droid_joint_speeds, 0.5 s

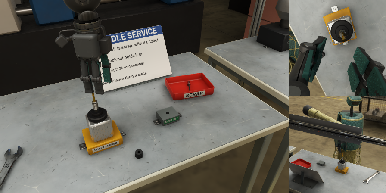R joints 134 36 58 108 -58 -78 -153, 679 -114 240, 0 0 -100, 51 -86 0, 50. Torso joints 566. Base. Camera 203 180 568, 58 -57 -58, -73 -68 -5

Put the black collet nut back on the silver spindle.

[0.14, 0.21, -0.04, 0.49, -0.06, 0.09, 0.27, 0.55, -0.003, 0.000, 0.000, 0.000]
